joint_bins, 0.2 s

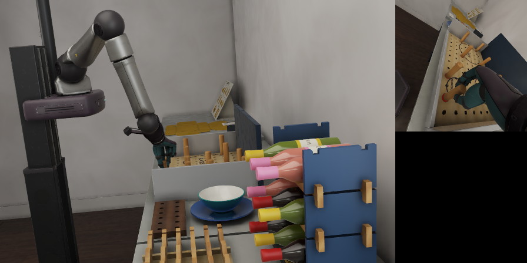R joints 51 69 17 107 -133 -33 22, 387 -81 125, 3 9 -100, 33 94 10, 17, tips 15 29 124, 25 61 126, 6 61 125, -10 43 56, -22 42 51. Torso joints 873. Base. Camera 497 -1664 556, 2 98 -19, 100 -4 -8

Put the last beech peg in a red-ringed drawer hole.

128 128 128 128 128 128 128 7 128 128 128 127 127 127 128 128 128 128 128 128 128 128 128 128 128 128 128
